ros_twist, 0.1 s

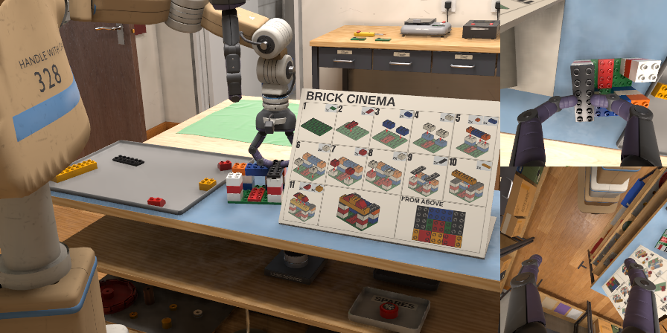R 376 -164 410, 0 0 -100, 0 100 0, 126, tips 0 -74 146, 0 74 147. L 474 358 73, -2 0 -100, -97 24 2, 17, tips 0 17 130, 0 -16 130. Base. Camera 361 -989 594, 4 93 -36, 100 -6 -5

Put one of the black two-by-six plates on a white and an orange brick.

right_twist: {linear: {x: 0.000, y: 0.000, z: 0.000}, angular: {x: 0.00, y: 0.00, z: 0.00}}
right_gripper: {position: 0.126}
right_thumb: {thumb_x: 0.000, thumb_y: 0.000, thumb_z: 0.000}
right_index: {index_x: 0.000, index_y: 0.000, index_z: 0.000}
left_twist: {linear: {x: -0.005, y: 0.012, z: -0.004}, angular: {x: 0.00, y: 0.00, z: 0.00}}
left_gripper: {position: 0.002}
left_thumb: {thumb_x: 0.000, thumb_y: 0.000, thumb_z: 0.000}
left_index: {index_x: 0.000, index_y: 0.000, index_z: 0.000}
cmd_vel: {linear: {x: 0.000, y: 0.000}, angular: {z: 0.00}}
